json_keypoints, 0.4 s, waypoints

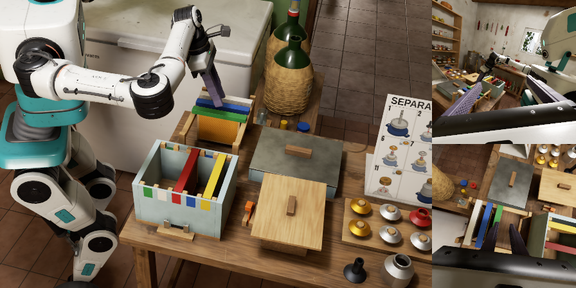R 515 -158 993, 34 -12 -93, -33 -95 0, 29. L 360 232 1215, -4 -100 -7, -92 1 40, 128. Base. Camera 278 -1282 1822, 15 74 -66, 98 -17 3
{"right": {"points": [473.9, -143.7, 1105.3, 523.0, -134.2, 993.4, 506.9, -181.0, 993.4]}, "left": {"points": [365.5, 352.1, 1223.0, 292.3, 233.5, 1244.1, 427.9, 231.5, 1185.0]}, "base": [0.0, 0.0, 0.000]}

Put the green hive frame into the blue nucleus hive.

{"right": {"points": [480.0, -111.9, 1081.1, 530.8, -106.2, 969.4, 508.9, -153.9, 969.4]}, "left": {"points": [365.5, 351.5, 1223.3, 292.2, 232.9, 1244.5, 427.9, 230.9, 1185.4]}, "base": [0.7, 0.6, 0.000]}
